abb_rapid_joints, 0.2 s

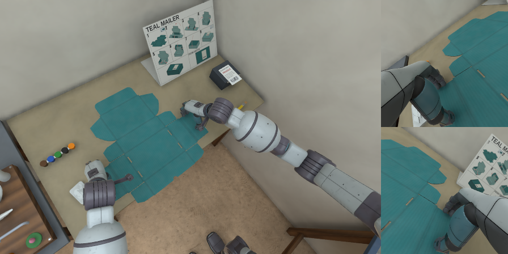R joints 34 30 -28 94 22 -71 28, 712 -238 25, -7 0 -100, 100 0 -7, 75, tips 21 11 153, 30 105 155, 6 106 154. L joints 36 32 -33 94 23 -71 31, 712 232 25, -8 0 -100, -100 0 8, 74, tips 21 -11 153, 29 -105 155, 6 -106 154. Torso joints 550. Base. Camera 456 173 950, 22 -37 -90, -62 -76 16
T_ROB_R: MoveAbsJ [33.6,30.3,-28.4,94.3,21.5,-70.5,28.2], vmax, fine, tool0;
T_ROB_R: g_MoveTo 74.5;
T_ROB_R: Set_thumb [21.5,10.8,153.2];
T_ROB_R: Set_index [29.7,105.3,154.9];
T_ROB_R: Set_middle [5.9,106.1,154.5];
T_ROB_L: MoveAbsJ [35.8,32.3,-32.6,94.0,23.5,-70.5,31.4], vmax, fine, tool0;
T_ROB_L: g_MoveTo 74.1;
T_ROB_L: Set_thumb [20.9,-10.7,153.2];
T_ROB_L: Set_index [29.5,-104.7,154.9];
T_ROB_L: Set_middle [6.0,-105.7,154.2];
Set_torso [550.4];
Set_base [0.0,0.0,0.0];

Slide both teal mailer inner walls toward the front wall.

T_ROB_R: MoveAbsJ [30.4,31.8,-27.8,98.7,21.3,-71.9,29.6], vmax, fine, tool0;
T_ROB_R: g_MoveTo 74.2;
T_ROB_R: Set_thumb [21.6,10.5,153.2];
T_ROB_R: Set_index [29.7,105.8,154.9];
T_ROB_R: Set_middle [5.9,105.7,154.5];
T_ROB_L: MoveAbsJ [33.0,34.0,-32.0,98.4,23.4,-72.2,32.8], vmax, fine, tool0;
T_ROB_L: g_MoveTo 73.5;
T_ROB_L: Set_thumb [21.0,-11.5,153.2];
T_ROB_L: Set_index [29.4,-103.9,155.1];
T_ROB_L: Set_middle [6.1,-104.8,154.3];
Set_base [0.0,-0.1,0.0];
